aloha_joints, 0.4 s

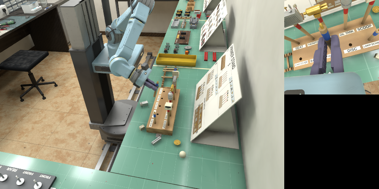R joints 37 50 -49 104 82 96 20, 412 -502 154, 87 -13 -47, -15 -99 0, 8. Torso joints 484. Base. Camera 584 -1288 743, -23 76 -61, 97 23 -7
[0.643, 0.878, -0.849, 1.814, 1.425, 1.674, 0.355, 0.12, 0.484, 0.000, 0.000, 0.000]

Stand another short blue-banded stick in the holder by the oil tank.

[0.799, 1.042, -0.688, 1.681, 1.593, 1.823, 0.181, 0.00, 0.483, 0.000, 0.000, 0.000]
